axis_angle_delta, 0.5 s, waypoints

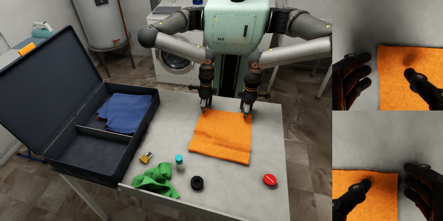R 368 -87 33, 3 -1 -100, -100 -1 -3, 50, tips 0 -34 145, 23 33 146, 0 33 146, -23 33 146. L 361 130 35, 3 0 -100, 100 0 3, 50, tips 0 35 145, 23 -33 147, 0 -33 147, -23 -33 147. Base. Camera 1207 62 853, -65 -30 -70, -32 94 -10

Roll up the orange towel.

right position: -1.1 1.9 -1.2; gripper: 5.0; thumb: 0.0 0.0 -0.1; index: 0.0 -0.1 0.0; middle: 0.0 0.1 0.0; ring: 0.0 0.0 0.0
left position: -0.8 0.8 -1.1; gripper: 5.1; thumb: 0.0 0.0 0.0; index: 0.0 0.0 0.0; middle: 0.0 0.0 0.0; ring: 0.0 -0.1 0.0
base: 0.0 0.0 0.0
